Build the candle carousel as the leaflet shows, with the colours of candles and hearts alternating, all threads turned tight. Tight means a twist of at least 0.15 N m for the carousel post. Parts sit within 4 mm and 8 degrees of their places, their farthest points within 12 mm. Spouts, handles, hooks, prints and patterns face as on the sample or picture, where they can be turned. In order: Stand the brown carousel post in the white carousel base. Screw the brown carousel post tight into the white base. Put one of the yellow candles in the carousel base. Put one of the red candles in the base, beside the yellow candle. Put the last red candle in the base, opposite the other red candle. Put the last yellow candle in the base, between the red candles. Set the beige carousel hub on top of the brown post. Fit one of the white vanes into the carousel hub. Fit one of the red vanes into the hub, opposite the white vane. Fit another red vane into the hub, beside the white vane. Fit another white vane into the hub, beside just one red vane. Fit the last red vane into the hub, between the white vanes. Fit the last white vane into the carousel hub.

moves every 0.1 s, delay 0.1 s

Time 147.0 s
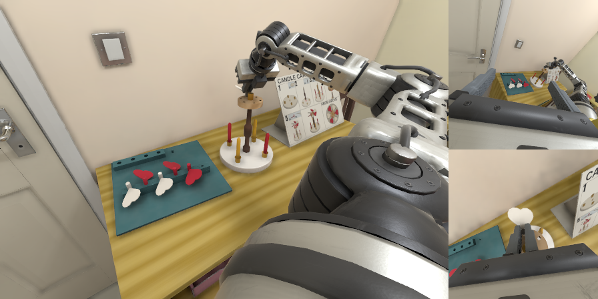C537 R516558410483575564597500526009e578535328 L412496234509517598598480495110e397558176 E442537

R500510500
hold
hold
R501506501498500499500
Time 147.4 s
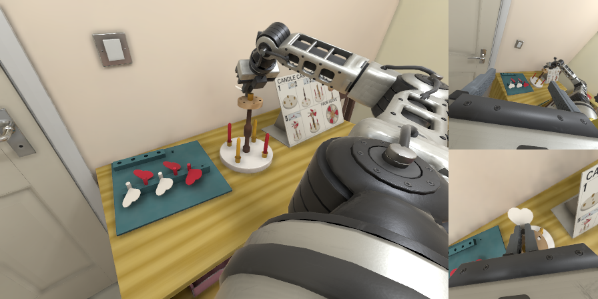C537 R516558410483574564597500526009e578535328 L412496234509517598598480495110e397558176 E442537

R501502500499501499510
hold
hold
hold
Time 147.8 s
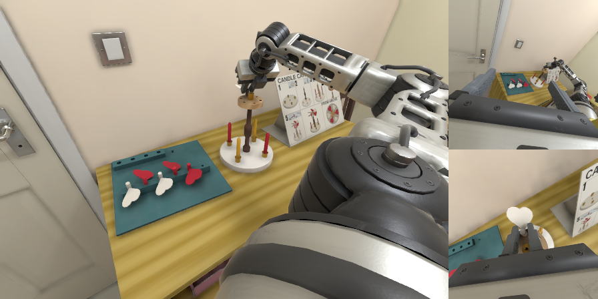C537 R517559410484575564597500525019e578534328 L412496234509517598598480495110e397558176 E442537

R499498500
R500492498
R501484495
R502477491500499500500e500504500 Le501500500
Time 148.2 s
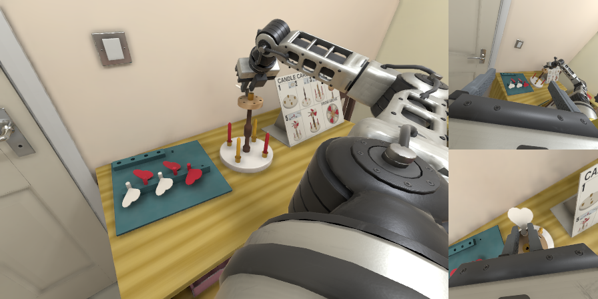C537 R517556409484575564597500525019e578534328 L412496234509517598598480495110e397558176 E442537

R500474488500498500507
R497477485500498500500
R493484482499498499500
R488493481499498499500
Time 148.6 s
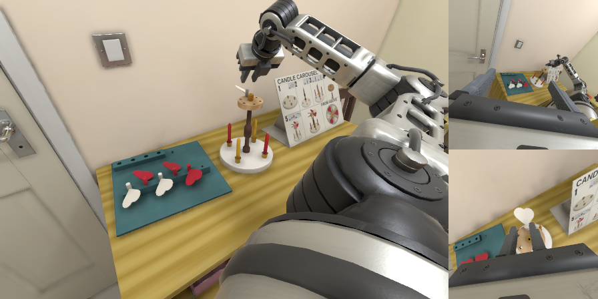C537 R516547404482575564596500527026e577536328 L412496234509517598598480495110e397558176 E442537

R483501480499498500500
R479511479499498500500
R475520478499497500500
R471529477499496499500
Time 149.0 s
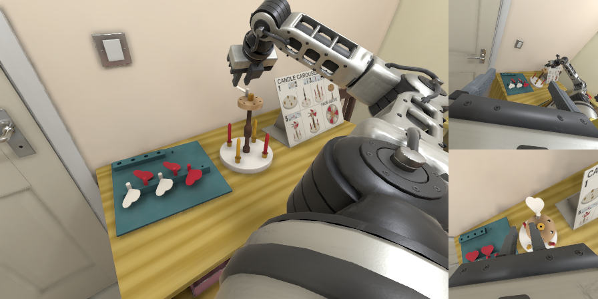C537 R508549395481576562595500530026e577535329 L412496234509517598598480495110e397558176 E442537

R468535476498496499500
R468538477498496500500
R468540478498496500500
R469541479498496500500
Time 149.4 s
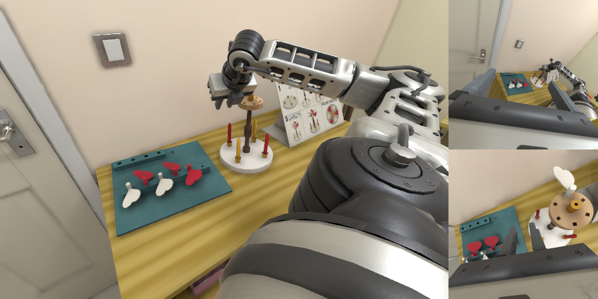C537 R495564385478577559594499535026e575534330 L412496234509517598598480495110e397558176 E442537

R469541479498495500500
R469540479499495500500
R469540479499496499500
R471539480499496499500
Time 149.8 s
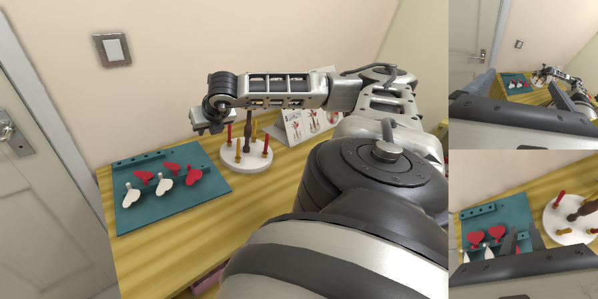C537 R482581376475579556591500541026e569533335 L412496234509517598598480495110e397558176 E442537

R474537483499496500500
R481529488499497500500
R487519493
R493509497
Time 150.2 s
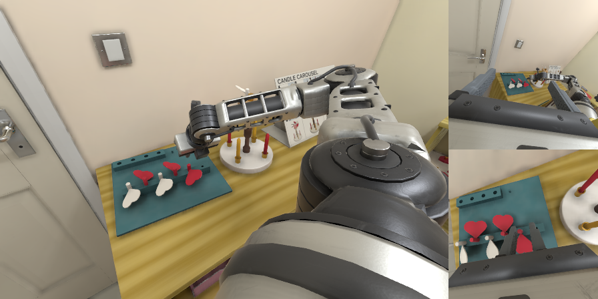C537 R472595370473580554589500546026e558535341 L412496234509517598598480495110e397558176 E442537

hold
hold
R501500500
R500501500
R497507499e495499503
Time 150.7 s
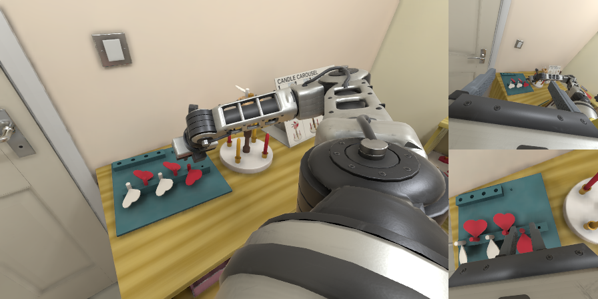C537 R471596369473580554589500546026e556536342 L412496234509517598598480495110e397558176 E442537

R494514499e490500505
R493519501e488502505
R494520504e489504504
R496518504e490502504
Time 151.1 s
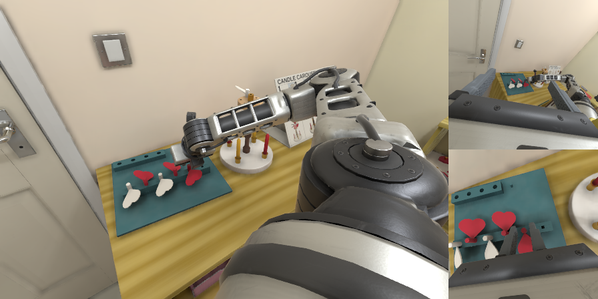C537 R469603369473580554589500546026e553536344 L412497234509517598598480495110e397559176 E442537

R498515504e494502502
R499508503
R500503501
hold
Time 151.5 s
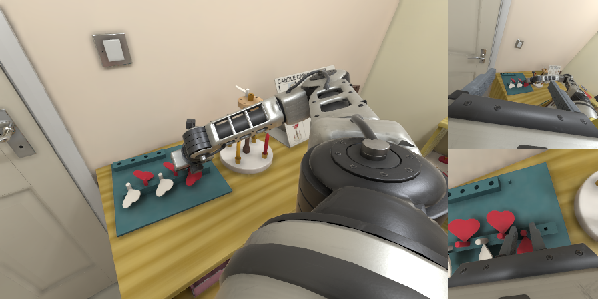C537 R468608371473580554589500546026e550537345 L412497234509517598598480495110e397558176 E442537

R500500500499500500474
R500500500
R500499500500500500500
hold
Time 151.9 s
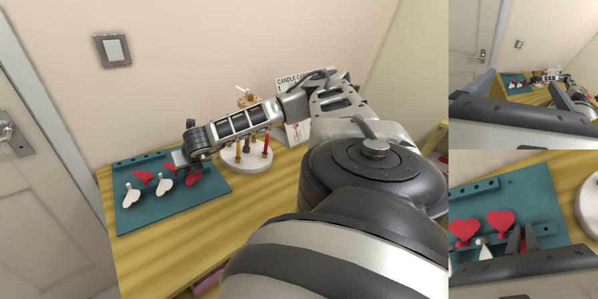C537 R468608371473580553589500546010e550537345 L412497234509517598598480495110e397558176 E442537

R500500500
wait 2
R500492500
R500484500
R500475500
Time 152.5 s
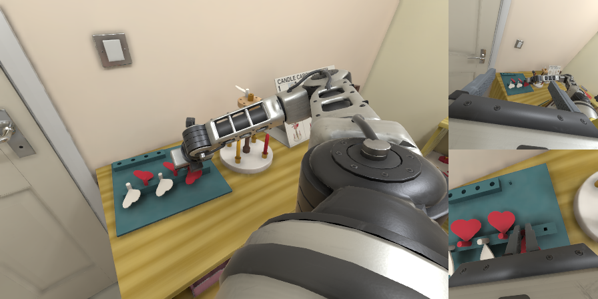C537 R468606371473580553589500546010e550537345 L412497234509517598598480495110e397558176 E442537

R501470501
R506466503500502500500
R512465505500503500500
R519462509500504500500
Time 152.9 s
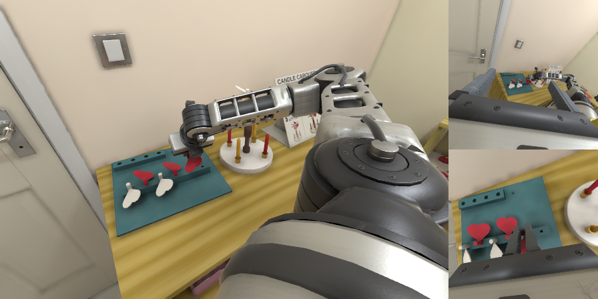C537 R470593372473580554590500544010e554535343 L412497234509517598598480495110e397558176 E442537

R526461512499504500500
R532461514499504500500
R535462515500504500500
R536464516500504499500
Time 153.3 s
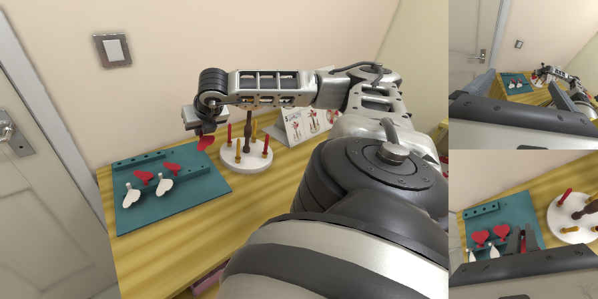C537 R481576377476580555592501539010e564534338 L412497234509517598598480495110e397558176 E442537

R538465518500505499500
R539466518500505500500e516507485
R540467518499505500500
R540468518499504500500
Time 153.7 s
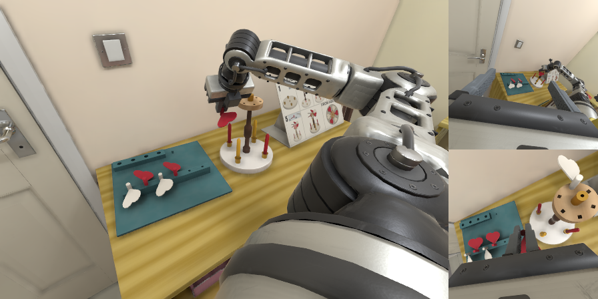C537 R498561384480581556594500533010e574535332 L412497234509517598598480495110e397558176 E442537

R540470518500504499500
R537475517500504499500
R533483515500504500500
R525494512500503500500
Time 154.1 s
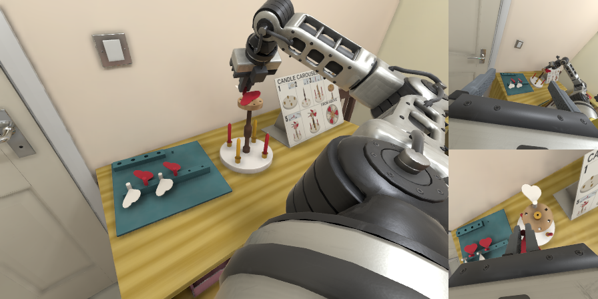C537 R514550391484581556596500528010e578536328 L412497234509517598598480495110e397558176 E442537

R517502508
R508503504
hold
R500500500500501500500
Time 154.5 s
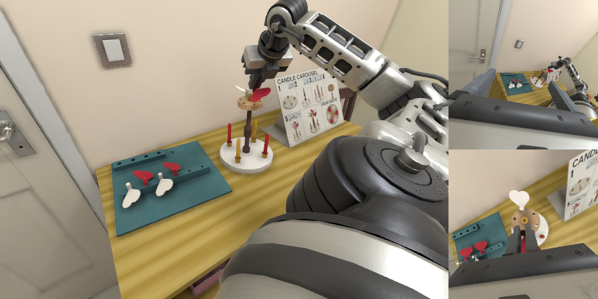C537 R520549394485581556597500526010e580537325 L412497234509517598598480495110e397558176 E442537

hold
hold
R501505500500499500500
R502510501501498500500e504505495
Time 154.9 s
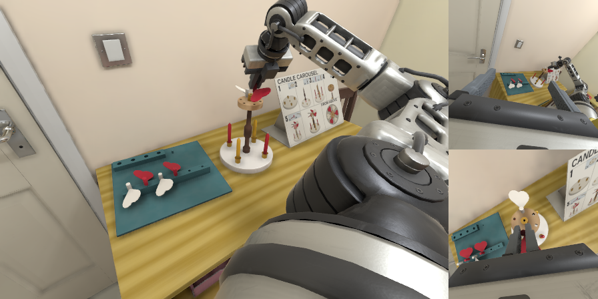C537 R520550394485581556597500525010e580537325 L412497234509517598598480495110e397558176 E442537

R502512501
R500511501
R500510500
R500510500
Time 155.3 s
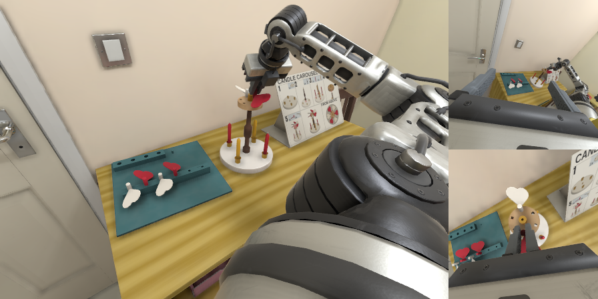C537 R520554395484581557596500527010e582538323 L412497234509517598598480495110e397558176 E442537

R500510500
R500509500
hold
hold
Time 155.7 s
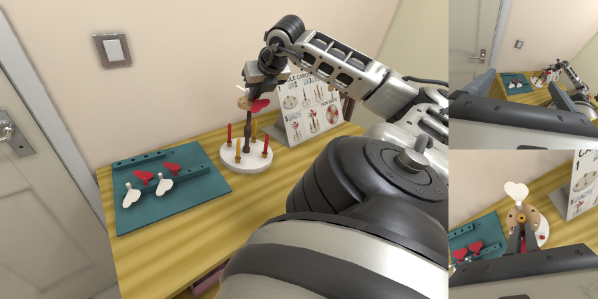C537 R521558395484581557596500527010e583539322 L412497234509517598598480495110e397558176 E442537

hold
R500505500499500500500
R500508500
R500510501498500500500
R500510501
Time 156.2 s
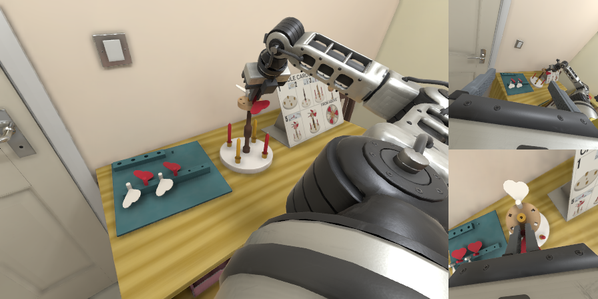C537 R521559395484581557596500527010e583539322 L412497234509517598598480495110e397558176 E442537

hold
R501508500498500499500
hold
hold
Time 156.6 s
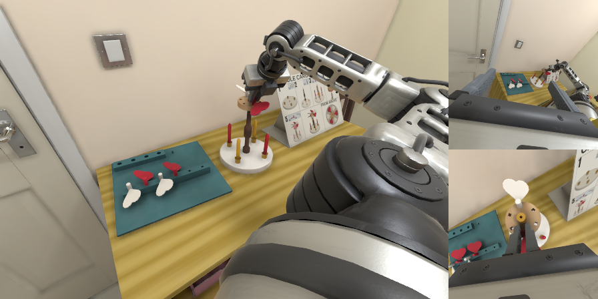C537 R521560395484581557596500527010e583539322 L412497234509517598598480495110e397558176 E442537

R500505500499500500500
R500502500499500500510
R500502500499500500509
R500501501
hold
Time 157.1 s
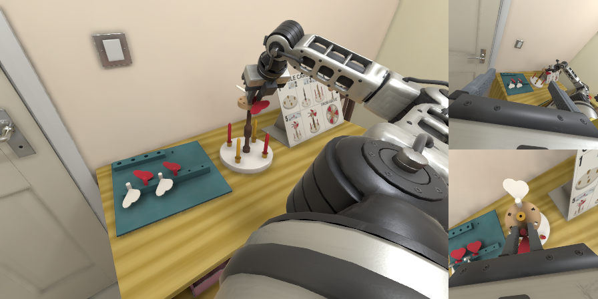C537 R521560394484581556596500527019e583538321 L412497234509517598598480495110e397558176 E442537

R500498500
R501493498
R501486495
R500481493e496502504
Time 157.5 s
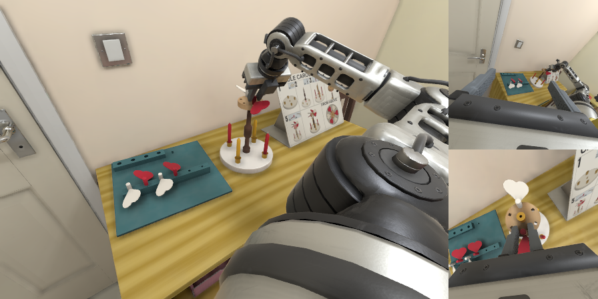C537 R521558394484581556596500527019e583538322 L412497234509517598598480495110e397558176 E442537

R498480491501501499507
R492485489
R485494487500501500500
R477504485500501501500
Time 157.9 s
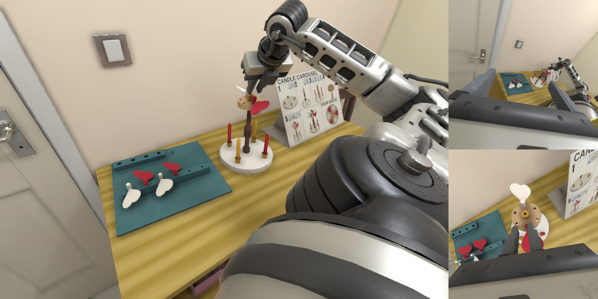C537 R519551390485581557597499526019e582539323 L412497234509517598598480495110e397558176 E442537

R472512484501502500500
R466519483501502500500
R462525482501502500500
R461529482501503500500
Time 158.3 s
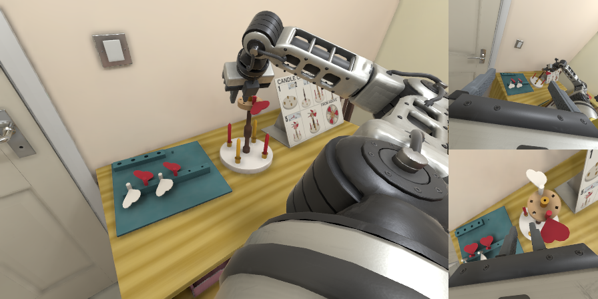C537 R506557383487580559597500523026e579537327 L412497234509517598598480495110e397558176 E442537

R462531483501503501500
R463531484501503501500
R463531484
R463532483501502500500
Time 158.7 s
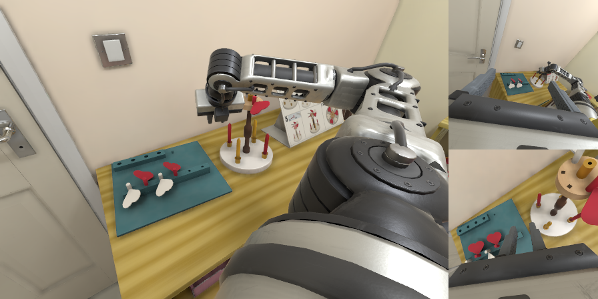C537 R490570376489579561598500519026e569534335 L412497234509517598598480495110e397558176 E442537

R463532484501503500500
R463531484501503501500
R463531484501502501500e454502517
R465530485501502500500e454504514
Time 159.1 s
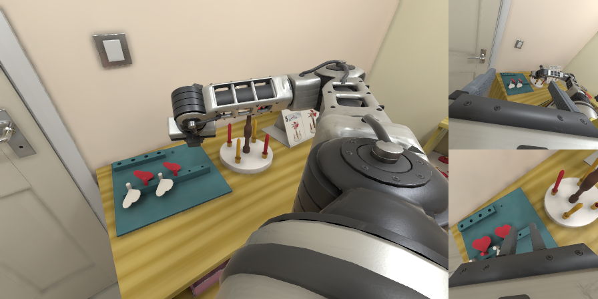C537 R474584369491578562599500515026e553534344 L412497234509517598598480495110e397559176 E442537

R469528488501502500500e457504510
R477522491501502500500e469505506
R485514495e481504503
R493508497
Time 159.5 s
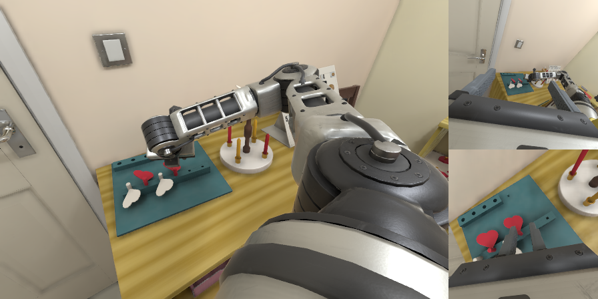C537 R462594364493577564599499512026e535535348 L412497234509517598598480495110e397558176 E442537

hold
R500500500
hold
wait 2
R496507500
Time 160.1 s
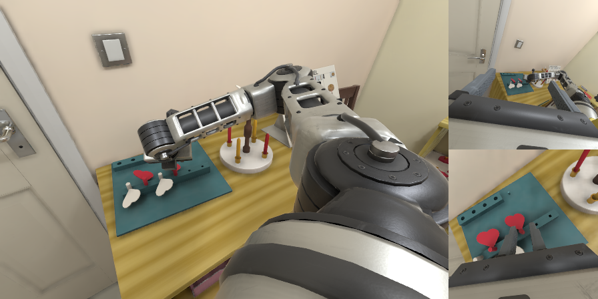C537 R461595364493577564599499512026e533536349 L412496234509517598598480495110e397558176 E442537

R492514500
R493519502
R495519505
R498518505
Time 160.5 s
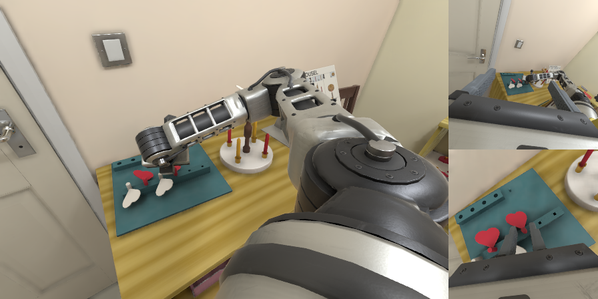C537 R459600364493577564599499512026e530538349 L412497234509517598598480495110e397558176 E442537

R499514505
R500509503
hold
hold
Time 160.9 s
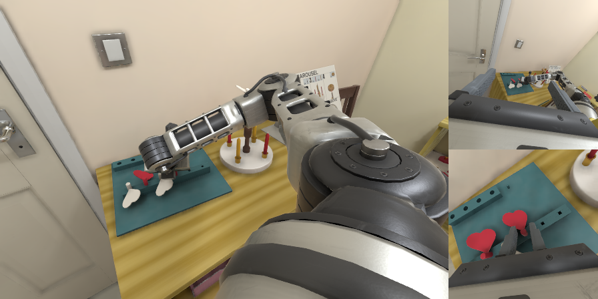C537 R458606366493577564599499512026e528540349 L412496234509517598598480495110e397558176 E442537

R500499500500500501474
hold
hold
hold
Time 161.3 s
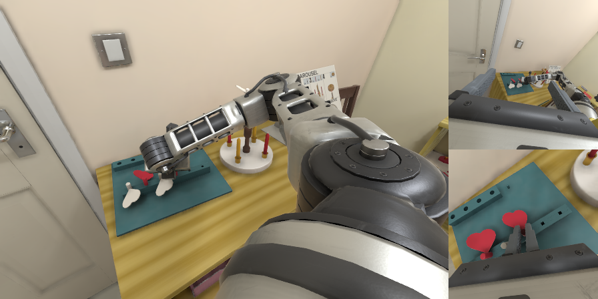C537 R458606366492577564599500512010e529540349 L412496234509517598598480495110e397558176 E442537

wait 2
R500493500
R500484500
R500476500
R501471501500498500500
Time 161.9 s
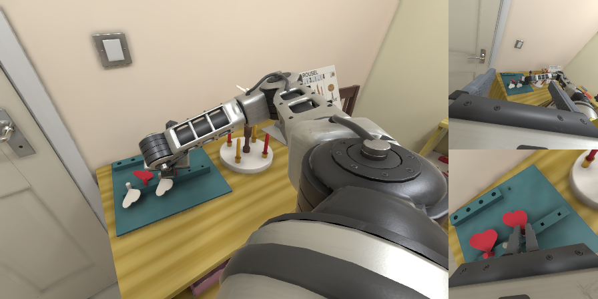C537 R458603366492577564599500512010e529539349 L412496234509517598598480495110e397558176 E442537

R507468506500494500500
R516467512500490499500
R525466519501486500500
R530466523501484500500
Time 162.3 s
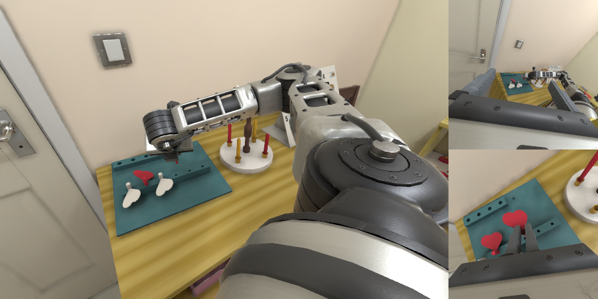C537 R462590368487577563598500520010e538535348 L412497234509517598598480495110e397558176 E442537

R533468525500484500500
R534469525500484500500
R534469525501484500500
R534468525501484500500
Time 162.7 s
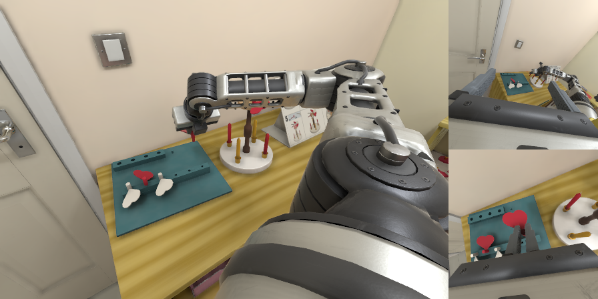C537 R475576379473576558591500542010e562533340 L412496234509517598598480495110e397558176 E442537

R534469525501483500500
R535469525501483500500e523506480
R535469525501484500500e515508486
R534469525501484500500e508508492
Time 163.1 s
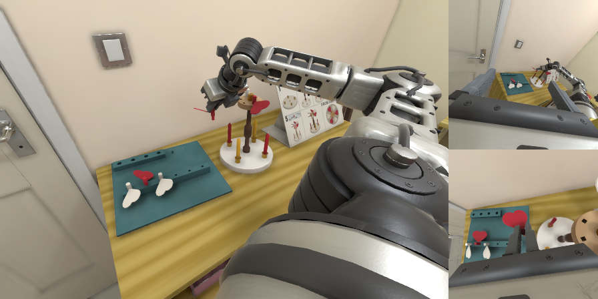C537 R490563389459576551578500563010e576535330 L412497234509517598598480495110e397558176 E442537

R533472524501484499500e503504497
R532475522501485499500
R525483517501489499500
R517492512501492500500
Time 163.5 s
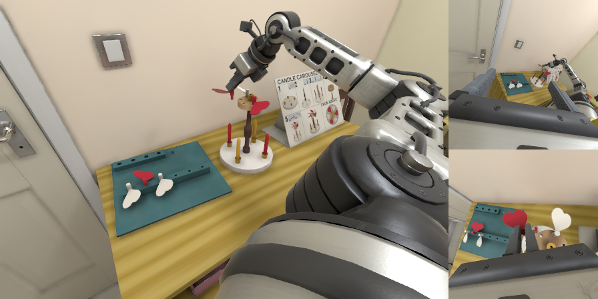C537 R504551399449575541562500578010e578537328 L412497234509517598598480495110e397559176 E442537

R508498506
R503499502
hold
hold
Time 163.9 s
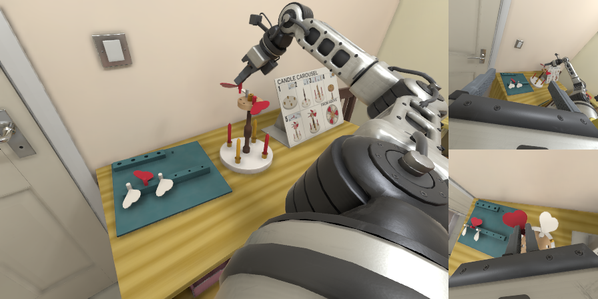C537 R509549402446575538556499583010e577537328 L412497234509517598598480495110e397559176 E442537

R502505502500501499500
R504509504499502498500
R503511504
R501510502
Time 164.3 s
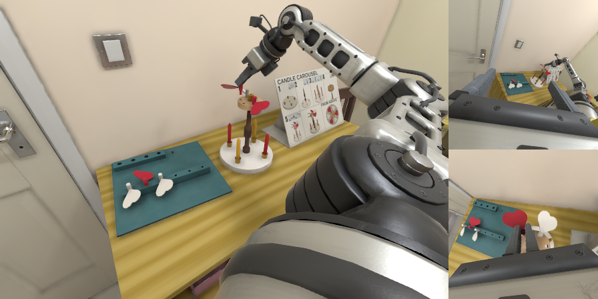C537 R510550403447576538557499582010e577537328 L412497234509517598598480495110e397559176 E442537

R500510500
R500510499
R500510500
R500509500
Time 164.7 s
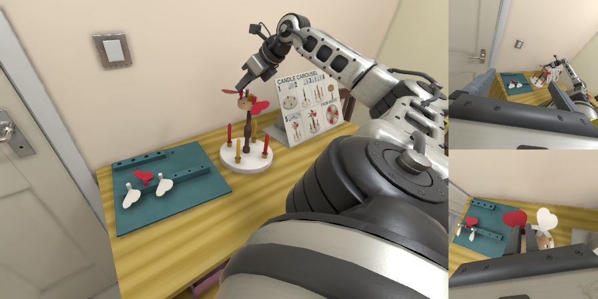C537 R510555404448576538558499582010e578537327 L412497234509517598598480495110e397559176 E442537

hold
hold
hold
R500505500
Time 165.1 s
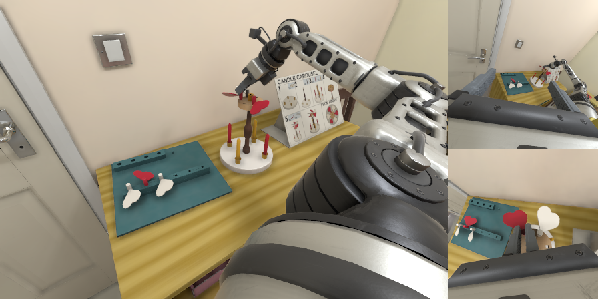C537 R510557404447576538558499582010e579537327 L412497234509517598598480495110e397559176 E442537

R500509500499500499500
R501511500
R501511501498500499500
hold
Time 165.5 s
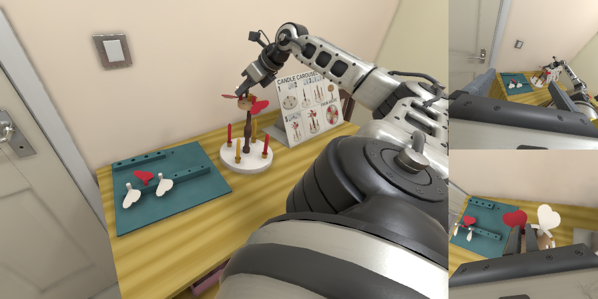C537 R510558404448576538558499582010e579537327 L412497234509517598598480495110e397559176 E442537

hold
hold
R501506500499500499500
R501502500500500499510
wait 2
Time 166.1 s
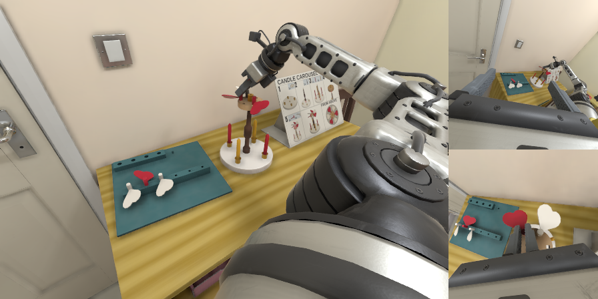C537 R510558404448576538558499582012e579537327 L412497234509517598598480495110e397559176 E442537

hold
R500498500
R502493499
R503486497
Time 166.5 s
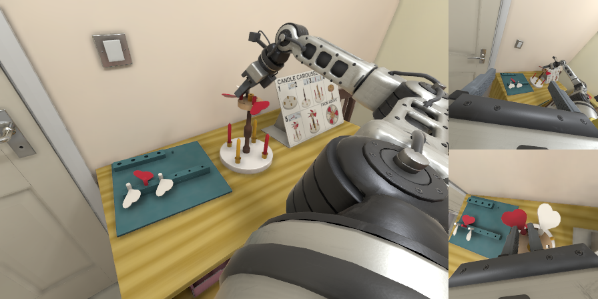C537 R510559404448576538558498582020e579537327 L412497234509517598598480495110e397559176 E442537

R504480494500502500500e500502500
R503479492500504500506e500502500
R497485490500505500500e500501500
R490492486500505500500
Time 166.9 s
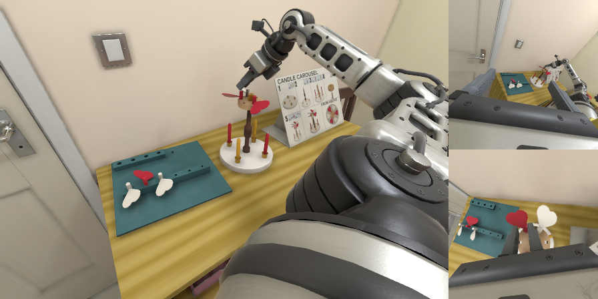C537 R511551401449576540560499580025e579537326 L412497234509517598598480495110e397558176 E442537

R481502481499507500500
R474510478499509500500
R468517476499511500500
R465522475499512500500
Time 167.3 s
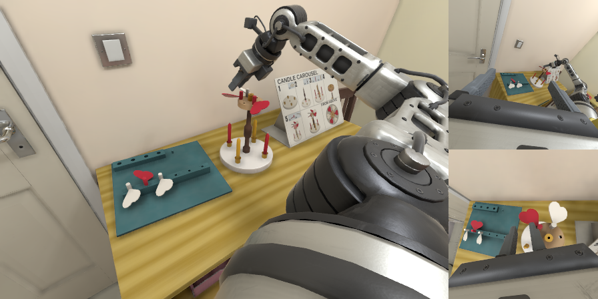C537 R504551394454577544568499573026e580537326 L412497234509517598598480495110e397558176 E442537

R464525475499512500500
R465526476499512500500
R465527476498513500500
R464527476498513500500
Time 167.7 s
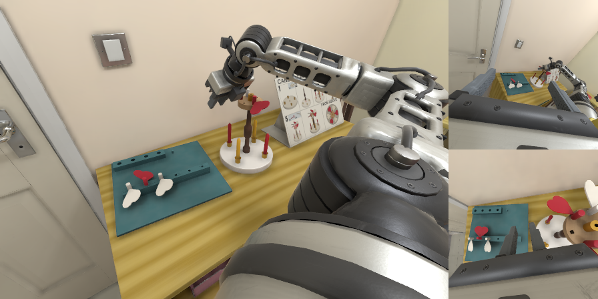C537 R489561384462577551580499560026e576535330 L412497234509517598598480495110e397558176 E442537

R464528476499513500500
R465528476499513500500
R465528476499513500500
R465527477499513500500e449499522 Le500500501
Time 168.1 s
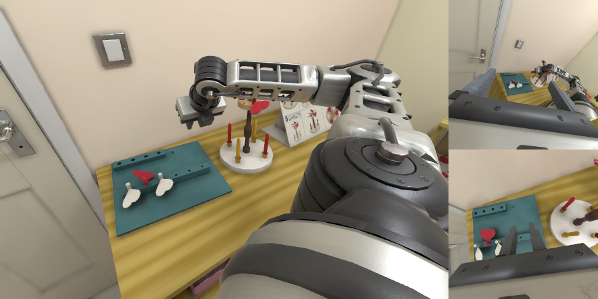C537 R474573373473578556590500544026e561533340 L412497234509517598598480495110e397558176 E442537

R466528477499513500500
R467528478499512500500
R469531480498512500500
R472529484499511500500
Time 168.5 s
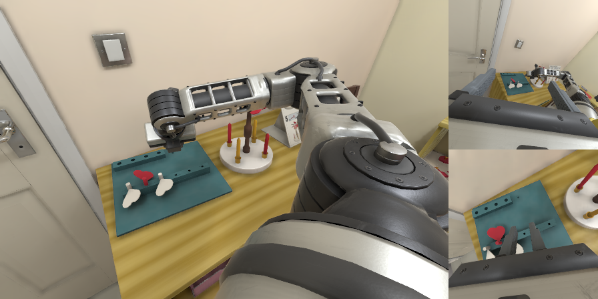C537 R460585363484579559596500527026e539534348 L412497234509517598598480495110e397558176 E442537

R480524489499508500500
R488517494500505500500
R495509498500503500500
hold
